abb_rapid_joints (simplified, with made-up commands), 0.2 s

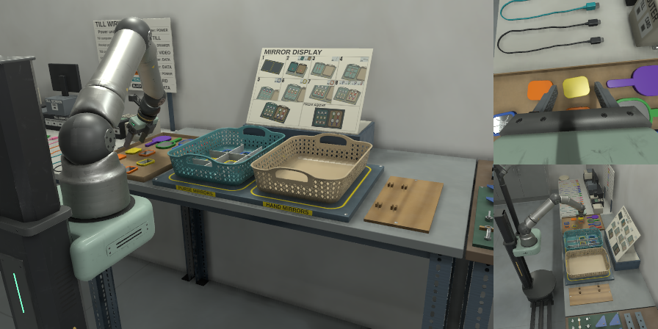R joints -20 53 11 81 38 37 -93, 588 402 29, 0 56 -83, 100 -1 0, 72. Torso joints 517. Base. Camera -582 -751 479, 82 47 -33, 48 -87 -4
MoveAbsJ [-19.6,53.0,11.3,80.7,37.6,37.3,-92.5], v10, fine, tool0;
g_MoveTo 72.2;
Set_torso [517.0];
Set_base [0.0,0.0,0.0];

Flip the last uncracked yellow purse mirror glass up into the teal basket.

MoveAbsJ [-19.5,53.5,11.7,80.4,37.8,36.6,-92.9], v30, fine, tool0;
